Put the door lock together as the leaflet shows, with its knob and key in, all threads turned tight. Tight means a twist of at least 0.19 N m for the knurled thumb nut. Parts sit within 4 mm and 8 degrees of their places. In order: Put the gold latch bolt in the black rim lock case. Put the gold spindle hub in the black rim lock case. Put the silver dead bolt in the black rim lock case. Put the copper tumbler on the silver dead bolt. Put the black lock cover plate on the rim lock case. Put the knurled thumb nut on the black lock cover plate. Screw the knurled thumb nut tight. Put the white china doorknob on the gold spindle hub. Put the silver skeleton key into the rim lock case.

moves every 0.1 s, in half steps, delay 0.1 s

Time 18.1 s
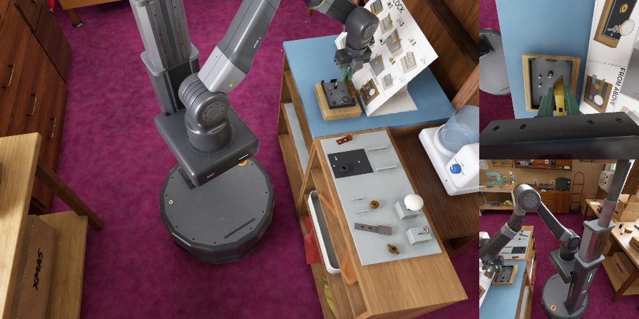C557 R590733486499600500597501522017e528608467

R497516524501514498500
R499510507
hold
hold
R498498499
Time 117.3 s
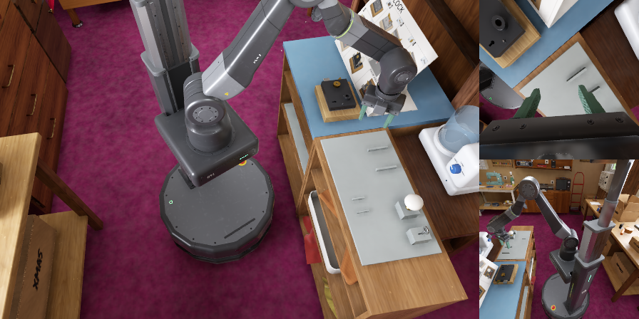C557 R602725426500600501589501454068e533604436

R528500394498508499500
R528500394500510500500
R528502394500510500500
R528502394498508499500
R528504394498508499500
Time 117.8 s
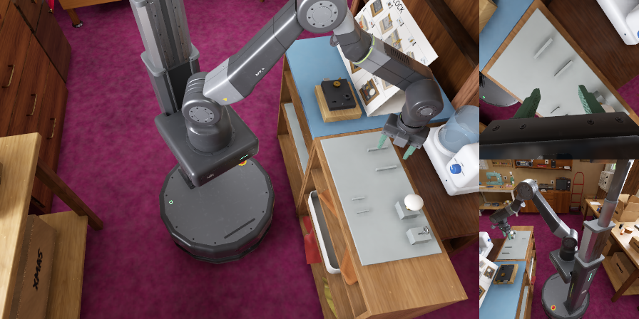C557 R610725397500600501584501446068e540610421

R527508396498508499500
R525512400498508499500
R523514406498508499500
R517516425500506500500
R512518452500504500500
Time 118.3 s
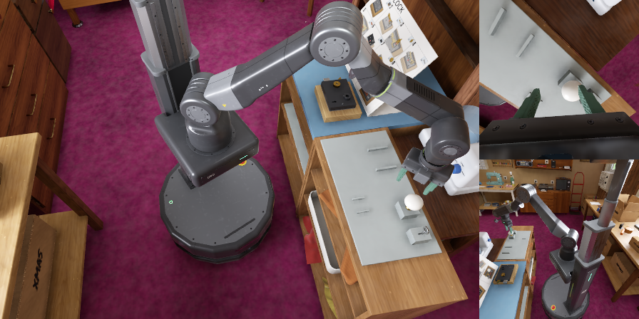C557 R618728369500600500580500440068e547621407

R506514478
R501506493498502499500
R498498499
hold
hold
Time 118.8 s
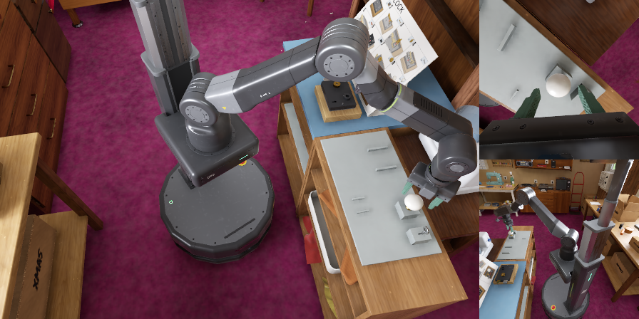C557 R620731363500600500579500438068e550626403

hold
hold
R497498503
R496498505
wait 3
R498506499
R498516499
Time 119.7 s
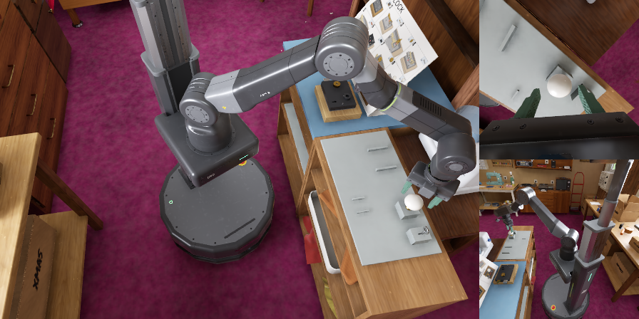C557 R620731363500600500579500438068e550625403

R497530500
R497540500500498500500
R499544502
R499542502
R497532500
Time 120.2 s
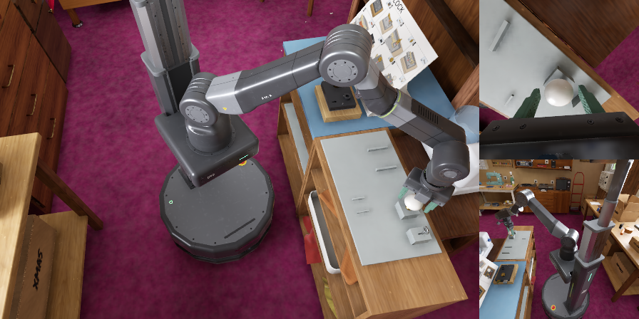C557 R620740363500600500579500439068e553630402

R497520500
R497508500
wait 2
R497498500500500500460
R497498500500500500460
R499498502500500500460
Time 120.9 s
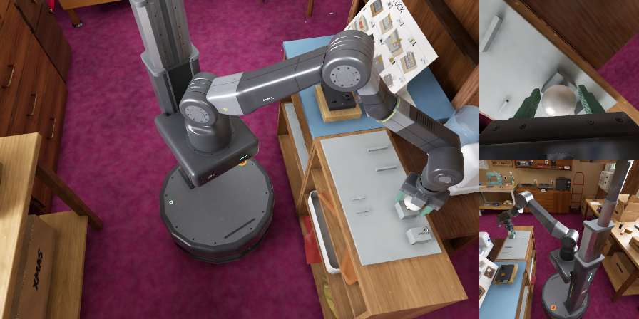C557 R620745363500600500579500439068e555632401

R499498502
R499498502500500500460
R497498500500500500490
R497492500500500500490
R497484500500500500490
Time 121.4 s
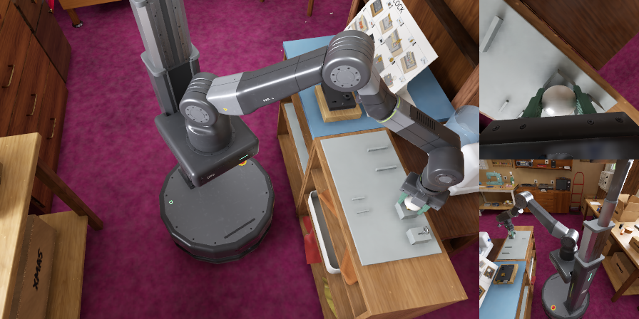C557 R620745363500600500579500439050e555633401

R497468500
R497452500
R499448502
R500460500
R499476502
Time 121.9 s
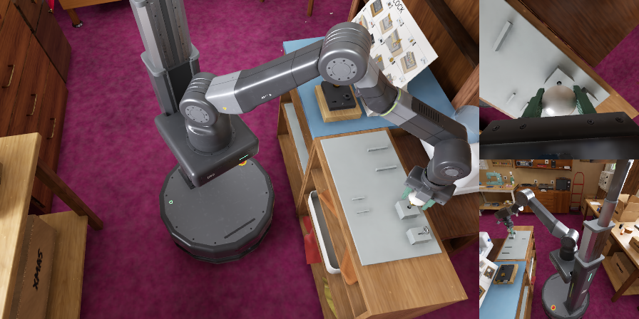C557 R620736363500600500579500439050e552628402

R497488500
hold
hold
hold
R495482512
R492468528
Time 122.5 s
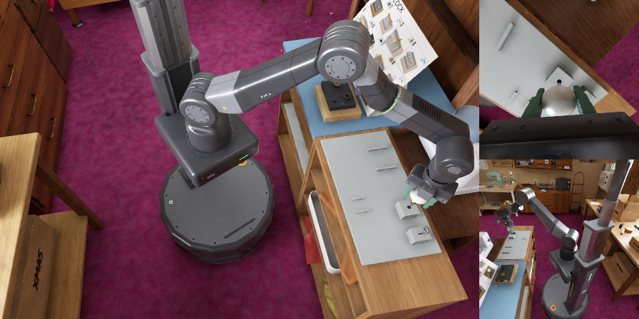C557 R620734363500600500579500439050e551627403

R483460559
R475464587500502500500
R472470603
R472478606
R472482606
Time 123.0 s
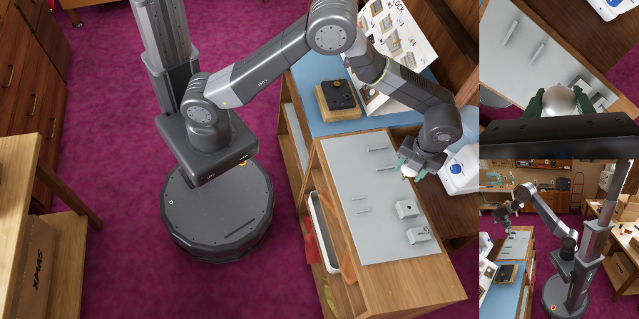C557 R614726383500600500579500438050e545616413

R471486607
R470488609
R470490609500502500500
R471492607
R471494607
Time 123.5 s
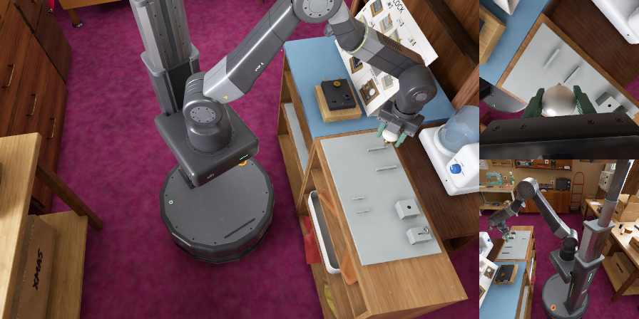C557 R607723412500600500578500438050e537607428

R471496607
R471498607
R471502607
R471502607
R471506607503502500500
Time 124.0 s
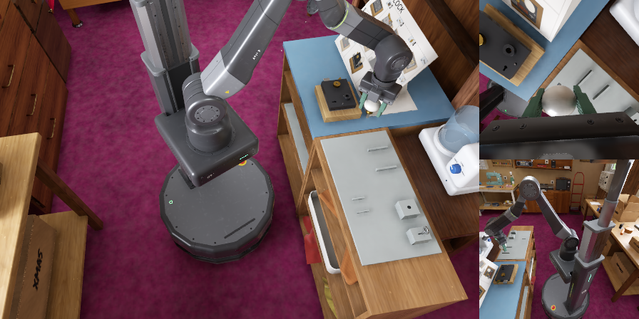C557 R599723442500600499578500438050e530603442

R472508606
R473514598
R475518587500500500500
R483520562
R491518535
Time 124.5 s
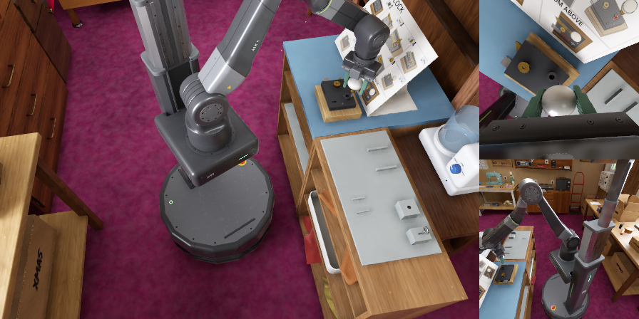C557 R592727468500600500578500437050e527603455

R495510512
hold
R498498499
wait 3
R500500497
hold
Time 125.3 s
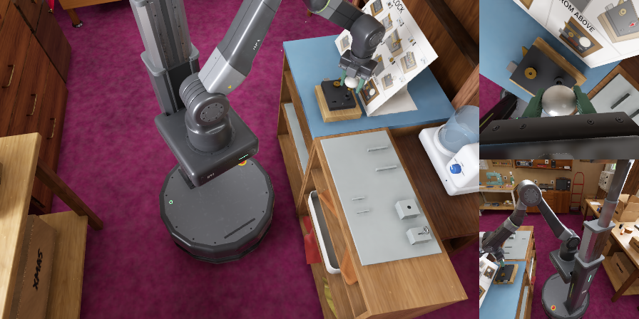C557 R591729471500600500578500437050e527605458

hold
hold
R498502499
R497508497
R497512497501502498500
R500512497
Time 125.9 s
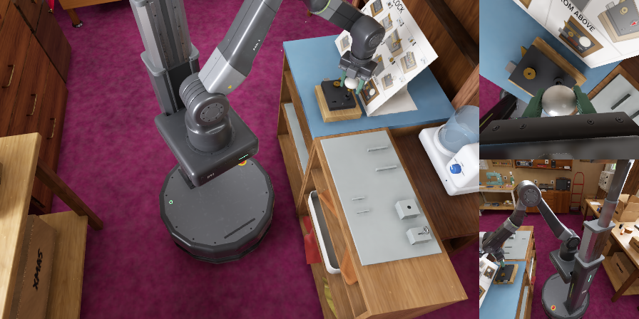C557 R591731471500600500578500437050e528605458

R498514499500500500500
R498516499
R498520499
R498522499
R498520499
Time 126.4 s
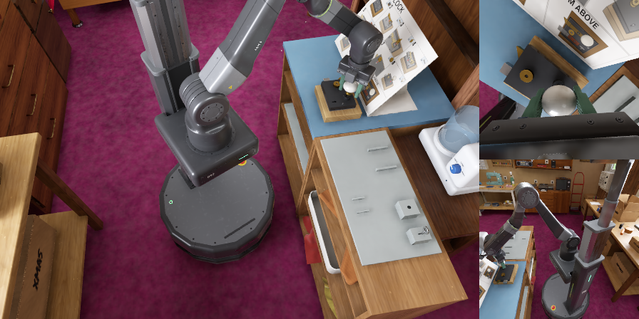C557 R591736470501600500577500437050e530607459

R500514500
hold
R498502499
hold
hold
R498502499500500500511
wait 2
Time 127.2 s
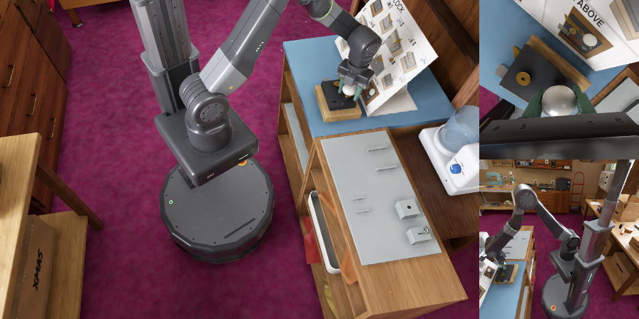C557 R591739470501600500577500437050e532609460

hold
hold
hold
R498488499
R498470499
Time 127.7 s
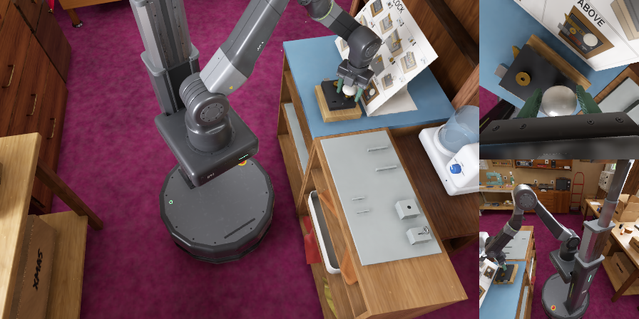C557 R591739470500600500577500437061e532609460

R498446499
R500424500
R503426481500496500500
R509448450500490500500
R518472421500486500460
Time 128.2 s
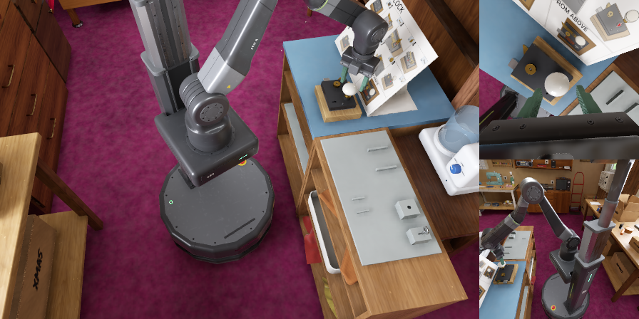C557 R592723468501600500579500438061e525602456

R523484406500484500460
R524490399500482500460
R522494398500482500500
R522496398499482502477
R524498396499482502500
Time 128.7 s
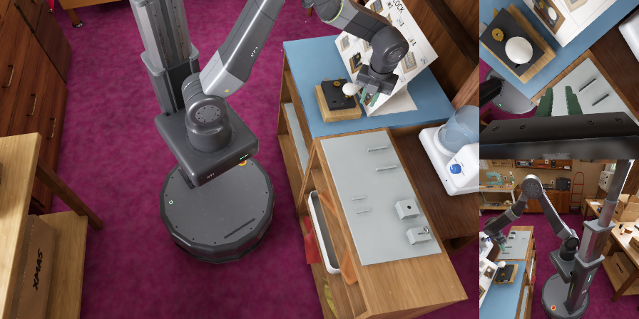C557 R599720442500600501587500452021e527601444

R524498396498482499500
R522498398498482499500
R522500398500482500500
R522502398500482500500
R522504398498482499500
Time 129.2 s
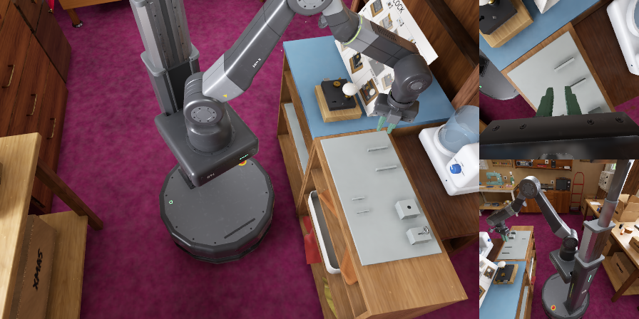C557 R606720414500600501594501467019e533604431

R521504399498482499500
R521504399498482499500
R524506399498484499500
R524508399499484502500
R521510399499482502500
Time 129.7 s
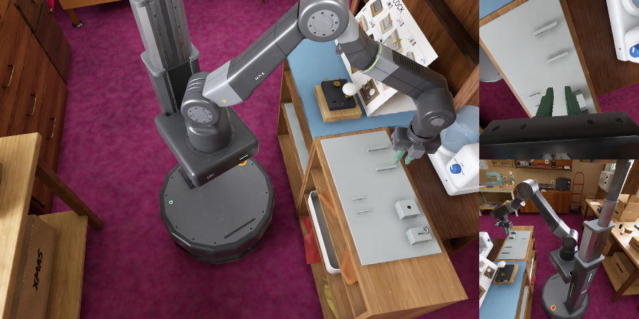C557 R613722386500600501599500483019e540611417

R521510399498482499500
R521512399498482499500
R523516401500482500500
R521520402500482500500
R519524408498484499500
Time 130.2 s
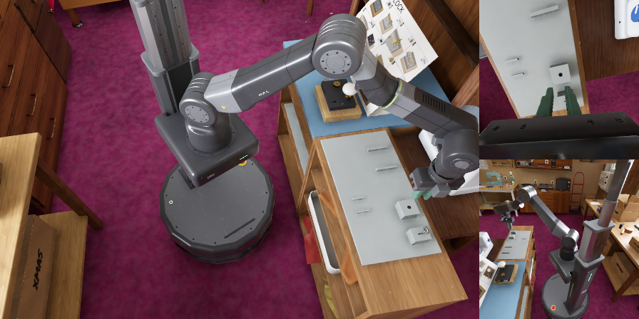C557 R619726359499600501600501501019e548623403

R517530417498484499500
R514532438498486499500
R507530464498492499500
R502520486498496499500
hold
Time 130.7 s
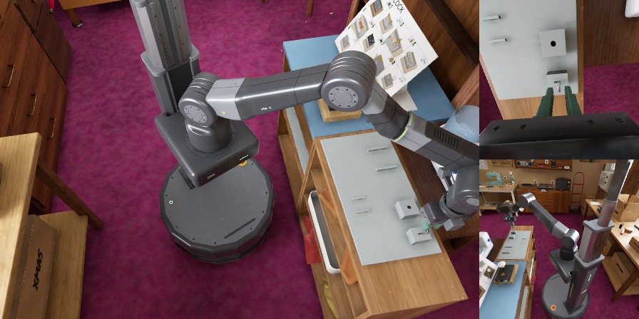C557 R624734342500600500599500512019e554638391

hold
hold
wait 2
R497496503
hold
hold
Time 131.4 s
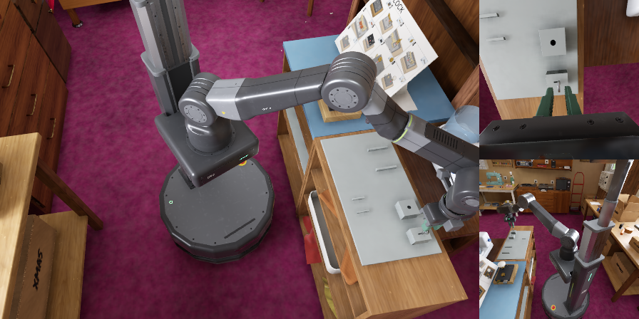C557 R624734342500600500599500513019e554638391

hold
R497506500
R497514500
R497522500
R497524500
R497522500
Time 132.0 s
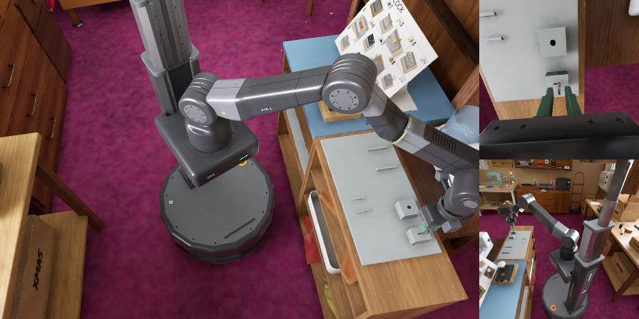C557 R623738342500600500599500513019e555639391

R497518500
R497510500
hold
hold
R499498502500500500480
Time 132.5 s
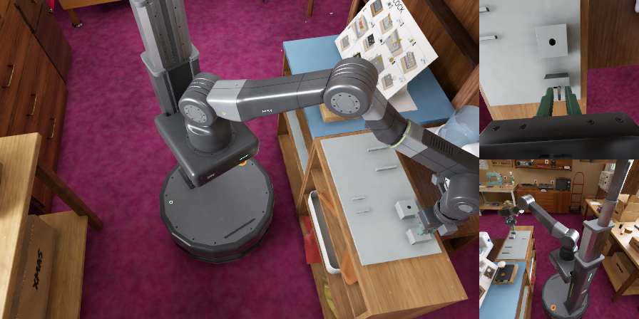C557 R623742342500600500599500513019e556641390

hold
hold
hold
hold
hold
R497492500
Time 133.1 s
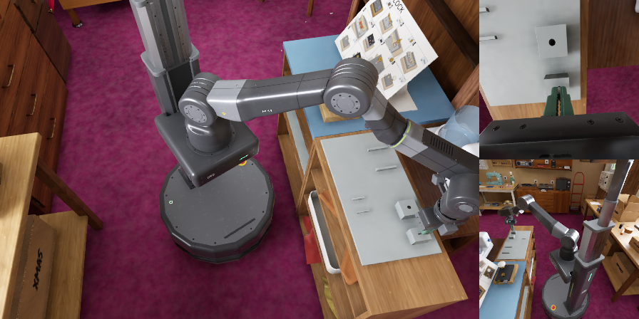C557 R624742342500600500599500513003e556642390

R497482500
R497468500
R497454500
R497450500
R497460500
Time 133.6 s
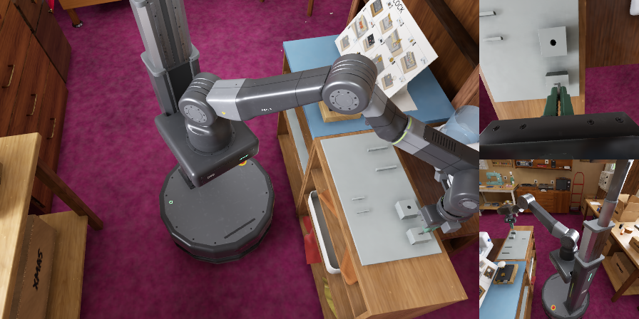C557 R623736342500600500599500513003e555639391

R499478502
R499490502
hold
hold
R492486512
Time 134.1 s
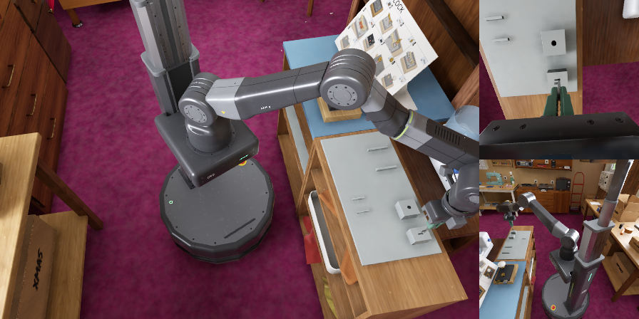C557 R623731342500600500599500513004e553636392

R488472529
R479466558
R471470583
R466476597
R465480602502502501500
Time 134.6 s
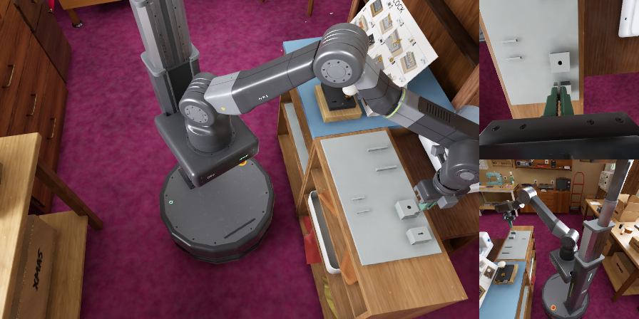C557 R619724356500600500599500513004e549626399

R465484602
R463488600
R462490602
R463492603
R463492603
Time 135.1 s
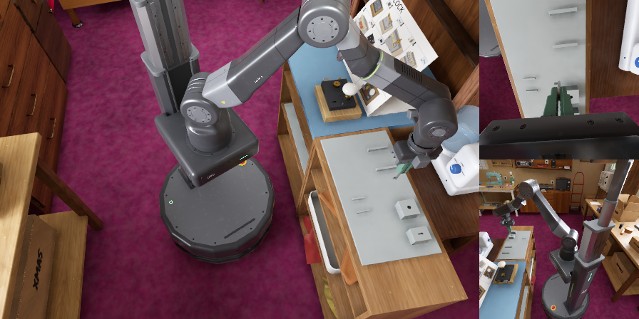C557 R609721384499600500599501512004e540612414

R463494603
R463496603
R463498603
R463498603500502500500
R465498602
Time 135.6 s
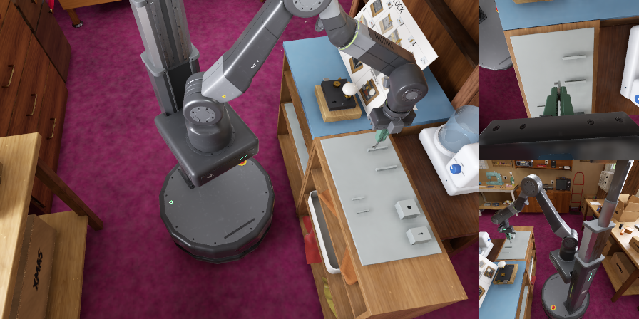C557 R599721412499600500599501511004e531603428

R465500602
R465502602503500500500
R463504603
R462504602
R463508600
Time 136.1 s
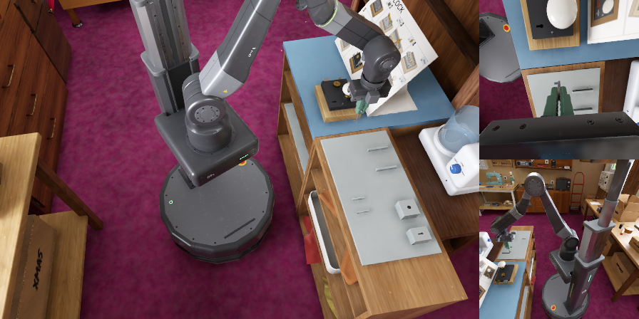C557 R590722440500600500599500511004e524599441

R466510600500502500500
R467516593
R471518583
R480520557503500500500
R487520531
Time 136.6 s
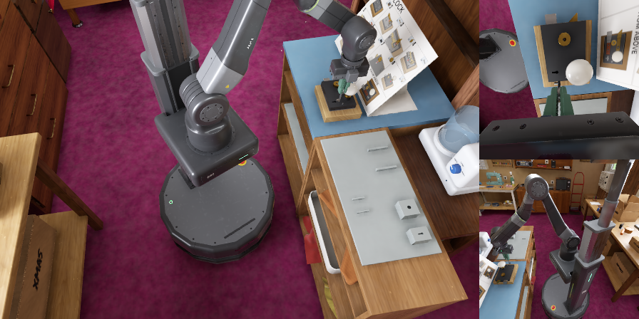C557 R581726465500600500600500510004e520599453

R495512512
hold
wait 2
R498500499
hold
R498504499
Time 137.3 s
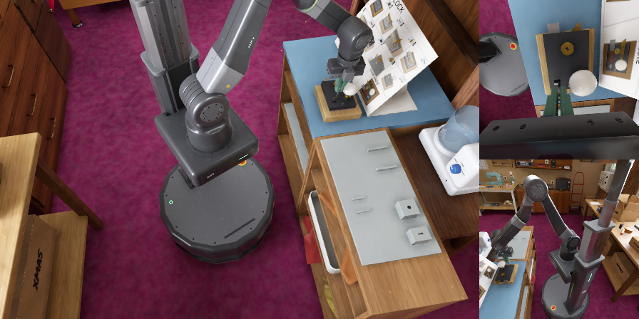C557 R580728467500600501600500510004e520600456

R500510497
R500512497
R500512497498500499500
R498516499
R498518499
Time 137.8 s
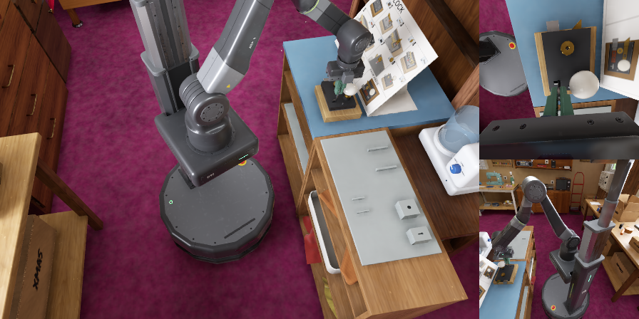C557 R581731467500600500600500510004e522601456

R498518499
R498516499
R498510499
hold
hold
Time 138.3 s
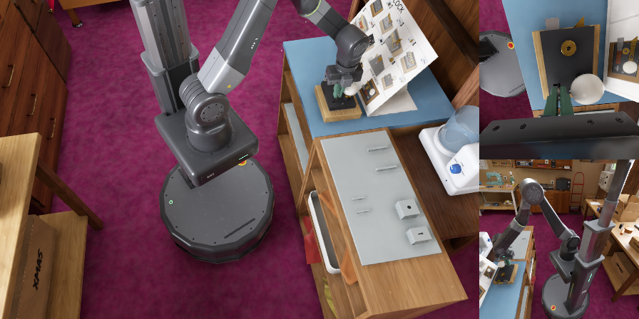C557 R580735467500600500600500510004e525603458

R498500499500500500510
R498500499500500500505
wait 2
R498498499
R498496499
R498494499
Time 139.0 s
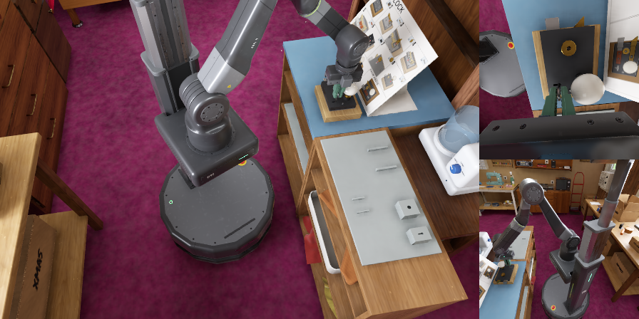C557 R580735467500600500600500510007e525603458

R498490499
R498486499
R498482499
R500474500
R500468500
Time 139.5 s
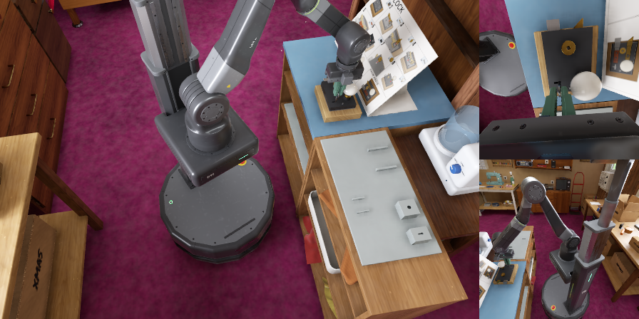C557 R580732467500600500600500510007e523601457

R497458497
R494444498
R485432495500500500540
R474424491500500500540
R464426487500500500540
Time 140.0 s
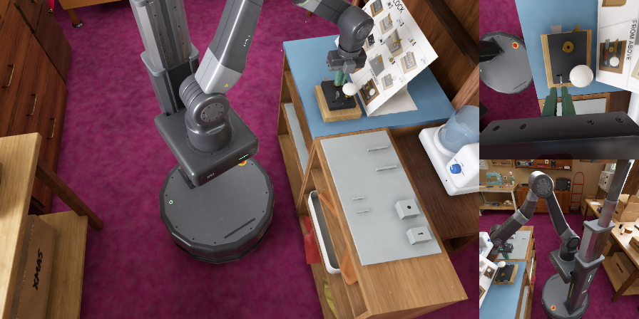C557 R578717466500600500600500510007e514596453

R459436486500500500540
R464454487500500503540
R474470491500500503540
R488482495500500500540
R494492498500500500534
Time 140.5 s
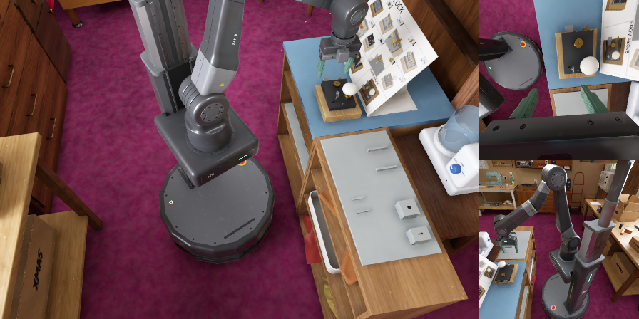C557 R570704464500600500599500510087e500589446

hold
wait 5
R500500497
hold
hold
hold
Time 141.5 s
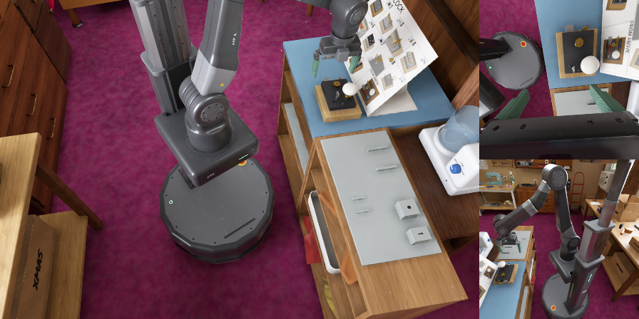C557 R570704463499600500600500510110e499588446

hold
hold
hold
hold
hold
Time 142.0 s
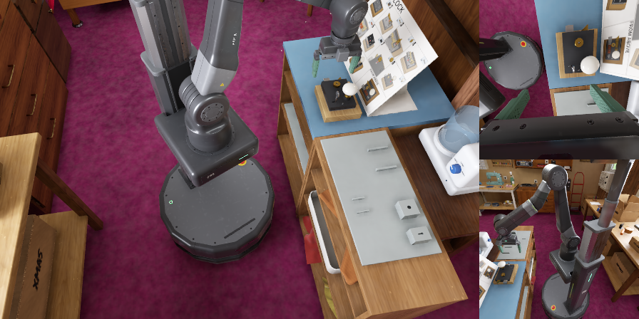C557 R570704463500600500600500510110e499588446

hold
hold
hold
hold
hold
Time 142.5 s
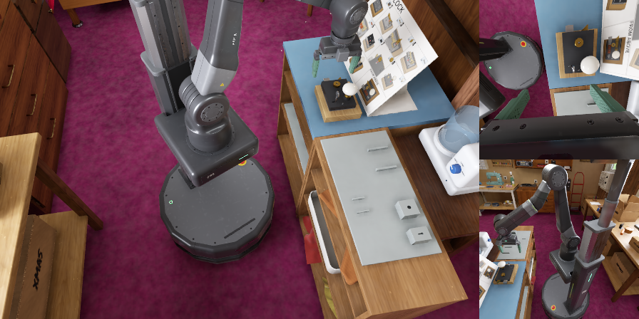C557 R570704463500600500600500510110e499588446

done
